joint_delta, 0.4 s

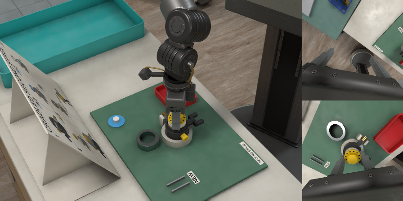R joints 113 1 -122 81 -61 28 -129, 572 -57 81, 0 0 -100, -87 -49 0, 46. L joints 138 33 -133 94 -75 37 141, 532 343 239, 0 0 -100, 0 -100 0, 110. Torso joints 623. Camera 1307 438 1024, -56 -44 -70, -59 80 -3

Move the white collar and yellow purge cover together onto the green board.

R505427500412486550493490 L499500499498500500498500
